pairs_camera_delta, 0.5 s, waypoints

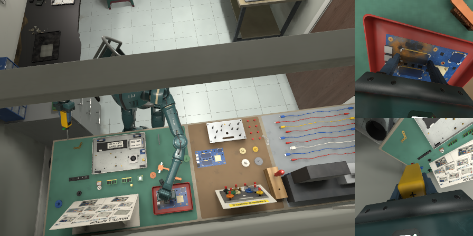R -659 3 1309, -19 82 53, 93 33 -18, 42. L -62 509 1430, 3 40 91, 99 -13 2, 72. Base. Camera 1529, -3 -40 -92

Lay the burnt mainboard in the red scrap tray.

R: position x=+0 y=+0 z=-1 rotation rx=+0.0 ry=+0.0 rz=+0.0 grip=-10 | L: position x=+0 y=+0 z=+0 rotation rx=+0.1 ry=+0.2 rz=-0.1 grip=+14
